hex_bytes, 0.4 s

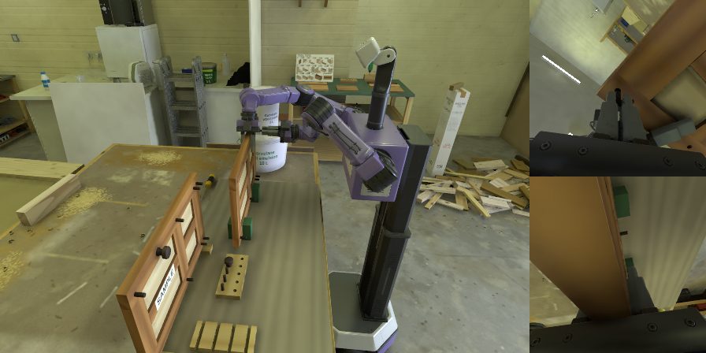R -72 582 1208, -4 93 -38, 99 0 -10, 28. L -1 552 1340, -100 0 10, -8 50 -86, 9. Base. Camera 866, 0 51 86, 100 0 0

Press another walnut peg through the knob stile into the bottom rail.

800800800800800800CE57FD802868800800800FEF800800800
